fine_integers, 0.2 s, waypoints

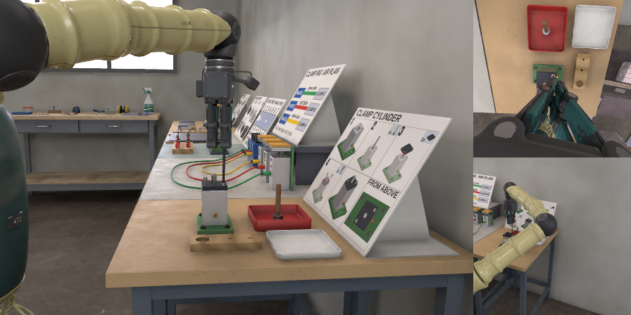R 690 -5 201, 0 -1 -100, -4 -100 1, 4. Camera 810 -923 315, -9 98 -16, 100 9 1
68957,-495,20128,31349,-698,-40,422

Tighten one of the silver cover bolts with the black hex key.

69120,-56,19928,30443,-7413,-23,0
